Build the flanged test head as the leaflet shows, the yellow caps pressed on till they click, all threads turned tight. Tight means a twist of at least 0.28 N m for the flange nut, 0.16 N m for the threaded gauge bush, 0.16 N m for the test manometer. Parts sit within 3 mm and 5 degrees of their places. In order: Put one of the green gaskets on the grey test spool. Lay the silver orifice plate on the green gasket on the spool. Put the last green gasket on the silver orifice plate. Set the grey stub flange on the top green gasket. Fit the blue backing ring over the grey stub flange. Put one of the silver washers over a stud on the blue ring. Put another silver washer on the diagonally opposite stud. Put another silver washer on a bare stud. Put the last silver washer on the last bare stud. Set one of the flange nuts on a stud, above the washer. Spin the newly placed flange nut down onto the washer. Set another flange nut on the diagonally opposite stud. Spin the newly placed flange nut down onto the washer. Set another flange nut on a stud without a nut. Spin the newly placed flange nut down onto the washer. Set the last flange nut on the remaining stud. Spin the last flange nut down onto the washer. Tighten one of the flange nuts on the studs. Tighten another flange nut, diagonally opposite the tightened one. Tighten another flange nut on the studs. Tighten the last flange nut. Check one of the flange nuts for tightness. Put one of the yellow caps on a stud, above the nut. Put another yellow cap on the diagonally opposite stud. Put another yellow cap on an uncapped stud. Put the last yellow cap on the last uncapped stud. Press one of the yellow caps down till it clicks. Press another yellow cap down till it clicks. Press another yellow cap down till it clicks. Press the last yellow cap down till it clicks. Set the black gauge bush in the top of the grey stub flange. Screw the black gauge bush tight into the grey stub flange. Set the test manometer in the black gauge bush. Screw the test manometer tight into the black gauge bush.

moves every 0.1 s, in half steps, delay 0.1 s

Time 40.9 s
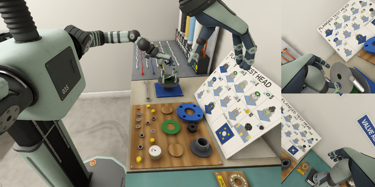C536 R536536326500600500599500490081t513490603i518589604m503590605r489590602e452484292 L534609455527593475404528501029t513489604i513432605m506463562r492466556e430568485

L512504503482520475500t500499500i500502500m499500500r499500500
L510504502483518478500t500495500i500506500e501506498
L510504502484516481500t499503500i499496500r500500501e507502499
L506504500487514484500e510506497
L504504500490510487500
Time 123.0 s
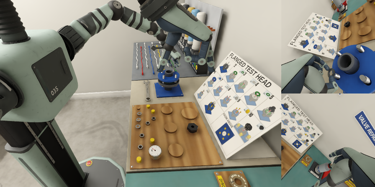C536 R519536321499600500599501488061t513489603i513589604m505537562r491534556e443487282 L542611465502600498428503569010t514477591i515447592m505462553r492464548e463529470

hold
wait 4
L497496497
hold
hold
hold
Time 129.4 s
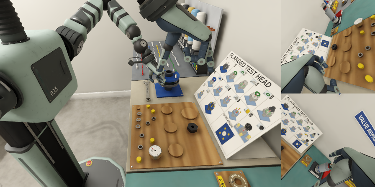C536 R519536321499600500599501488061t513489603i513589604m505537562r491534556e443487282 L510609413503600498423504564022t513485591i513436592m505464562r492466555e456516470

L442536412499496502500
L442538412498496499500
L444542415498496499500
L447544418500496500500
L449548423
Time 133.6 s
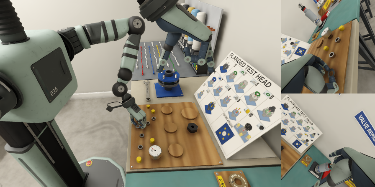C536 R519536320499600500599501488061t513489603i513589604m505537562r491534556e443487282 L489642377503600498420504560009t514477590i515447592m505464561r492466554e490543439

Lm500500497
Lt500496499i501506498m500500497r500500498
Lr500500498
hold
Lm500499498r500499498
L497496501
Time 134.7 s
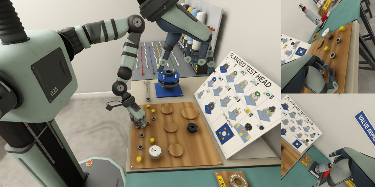C536 R519536320499600500599501488061t513489603i513589604m505537562r491534556e443487282 L488640378503600498420504560009t514477591i515447592m505463555r492465550e489540440

L514446525500502500500e475440535
L525440546
L532438565501504498500
L537442575501504498500
L540446578502504501500
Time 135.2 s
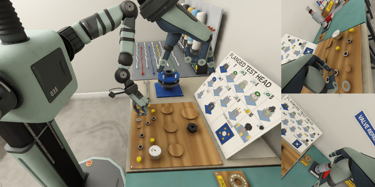C536 R519536320499600500599501488061t513489603i513589604m505537562r491534556e443487282 L494625389503600498421504561009t514477591i515447592m505463555r492465550e475524456

L542448579502504501500
L543452580500504500500
L543454582500504500500
L545458582501504498500e432494542
L546460583501504498500e445496530
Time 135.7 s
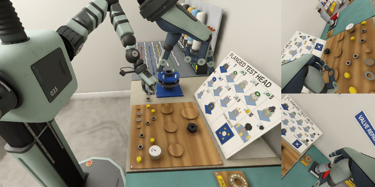C536 R519536321499600500599501488061t513489603i513589604m505537562r491534556e443487282 L506613411503600497424504564009t514477591i515447592m505463555r492465550e453517472

L546464585502504501500e460498519
L544468584502504501500e472496510
L545476587500504500500
L546484585500504500500
L543502580503504499500
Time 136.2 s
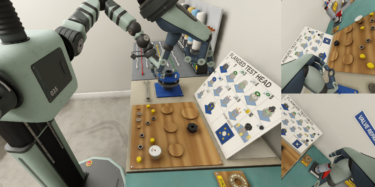C536 R519536321499600500599501488061t513489603i513589604m505537562r491534556e443487282 L518605434503600497426504567009t514477591i515447592m505463555r492465550e446517475

L537518569503504499500
L523528544500504500500
L511530522
L502520505
hold
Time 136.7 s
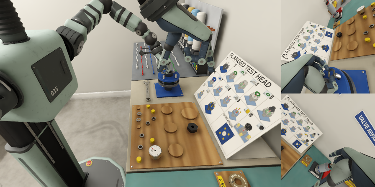C536 R519536321499600500599501488061t513489603i513589604m505537562r491534556e443487282 L525611447502600497428503569009t514477591i515447592m505463555r492465550e451522475

hold
hold
hold
L498498499
hold
L497496497
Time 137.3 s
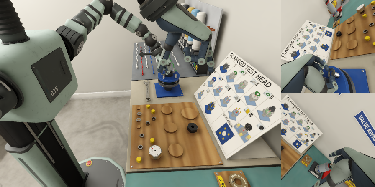C536 R519536321499600500599501488061t513489603i513589604m505537562r491534556e443487282 L525611447502600497428504569009t514477591i515447592m505463555r492465550e451522475

hold
hold
hold
L498502499
L498504499
L499506497
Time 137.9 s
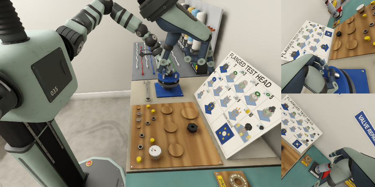C536 R519536321499600500599501488061t513489603i513589604m505537562r491534556e443487282 L525612447502600498428503569009t514477591i515447592m505463555r492465550e451522475

L499506497
hold
L501500498
L501500498
hold
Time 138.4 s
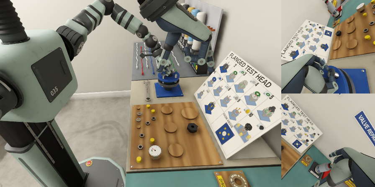C536 R519536321499600500599501488061t513489603i513589604m505537562r491534556e443487282 L526613447502600498428503569009t514477591i515447592m505463555r492465550e452523475

L499500497
L499500497
L499500497
hold
L498500499
hold
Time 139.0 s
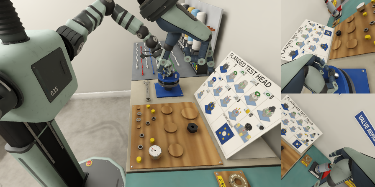C536 R519536321499600500599501488061t513489603i513589604m505537562r491534556e443487282 L526614447502600498428503569009t514477591i515447592m505463555r492465550e453523475

L499500497
L499500497
L498500499
L498500499
hold
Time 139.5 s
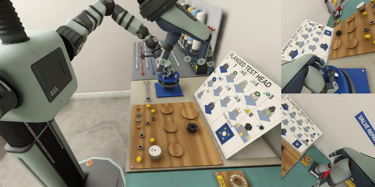C536 R519536321499600500599501488061t513489603i513589604m505537562r491534556e443487282 L527614447502600497428504569009t514477591i515448592m505463555r492465550e453524475

hold
hold
L498508499
L496518499
L496518499
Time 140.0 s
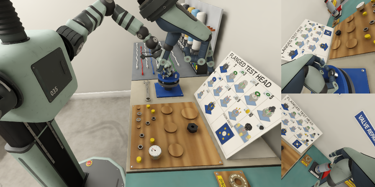C536 R519536321499600500599501488061t513489603i513589604m505537562r491534556e443487282 L527616447503600498428504569009t515477591i515448592m505463555r492465550e454525475

L499510497t500497498i501504498
Lt500499499i500501499
Lt500501500i500499500
hold
Lt500502500i500499500
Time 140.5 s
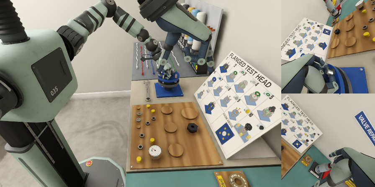C536 R519536321499600500599501488061t513489603i513589604m505537562r491534556e443487282 L527618447503600498428503569010t515477591i515447592m505463555r492465550e455526475

Li500498500
Lt499504500i499496500
Lt499506500i499492500m500501503r500501502
Lt499504500m500501504r500501504
L496498499t500501499i500496499m500500505r500501504
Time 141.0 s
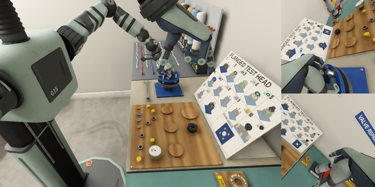C536 R519536321499600500599501488061t513489603i513589604m505537562r491534556e443487282 L527618447502600498428503569018t514483591i514441592m505463557r492466551e455526475

Li500499499m500500504r500500504
Lm500500503
Lt500499500
hold
hold
L498478499
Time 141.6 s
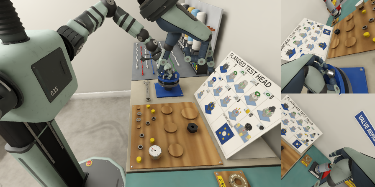C536 R519536321499600500599501488061t513489603i513589604m505537562r491534556e443487282 L527618447502600498428503569018t514482590i514439591m505463562r492466555e455526475

L496456499
L493440495500490500500e470474505
L488436491500478500500t500502500i500498500e462474509
L477448478500470500500t499503500i499497500
L467468463500464500500
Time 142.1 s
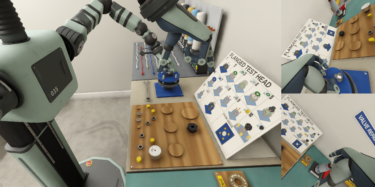C536 R519536321499600500599501488061t513489603i513589604m505537562r491534556e443487282 L525606445503600498421504561019t514483590i514438591m505463562r492466555e446519476

L462490455500462500500
L461504452500462500500
L461512452500462500500
L461516452500462500500
L461520452500462500500
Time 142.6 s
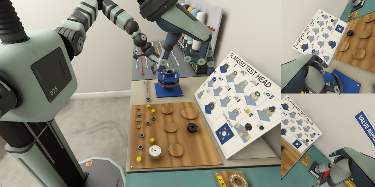C536 R519536321499600500599501488061t513489603i513589604m505537562r491534556e443487282 L516605433504600499405504530022t513485591i513436591m505463562r492466555e445516475

L462524455500462500500
L464526455500460500500
L466526456500460500500
L468528457499462502500
L471528458499462502500
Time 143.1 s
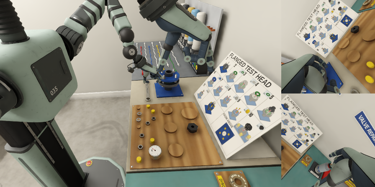C536 R519536321499600500599501488061t513489603i513589604m505537562r491534556e443487282 L507612422504600501400504495022t513485591i513436591m505463562r492466555e466508456

L474528457500462500500
L473530455500462500500
L468532457500462500500e559532310
L462532459499460497500e535546327
L459532462499460497500e514552351
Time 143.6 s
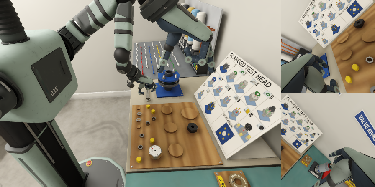C536 R519536320499600500599501488061t513489603i513589604m505537562r491534556e443487282 L499621410502600502407503463022t513485591i513436591m505463562r492466555e486512408

L459534462501460498500e501552378
L463534464500460500500
L468534468498462499500
L477530476498470499500
L485524483500480500500
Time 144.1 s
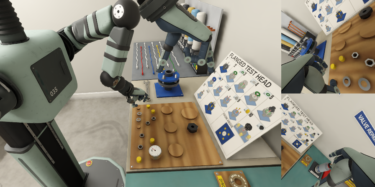C536 R519536320499600500599501488061t513489603i513589604m505537562r491534556e443487282 L490630401503600502426503433022t513485591i513436591m505463562r492466555e485524385

L492512493500490500500
L496504499500496500500
hold
hold
L497498501
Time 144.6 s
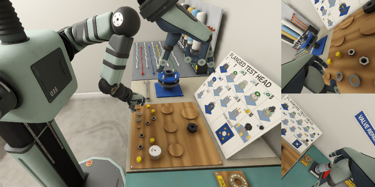C536 R519536320499600500599501488061t513489603i513589604m505537562r491534556e443487282 L489632399502600503431504428022t513485591i513436591m505463562r492466555e485526383

hold
L499504502
L499518502e513528512
L499530504e520544519
L499532504e513546510
L499528502e506534500
L497526501
